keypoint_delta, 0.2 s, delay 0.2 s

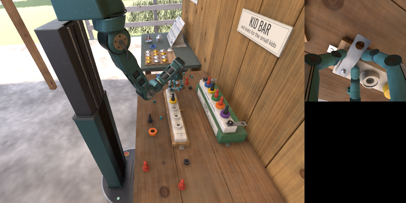R 133 681 960, 0 100 0, 3 0 -100, 30, tips 0 -27 152, 18 10 151, -19 11 151. Base. Camera 747, -3 64 77, 100 5 0

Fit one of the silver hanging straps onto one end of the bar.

R500500500500500505500500496t500499500i501501500m499501500 B500500500
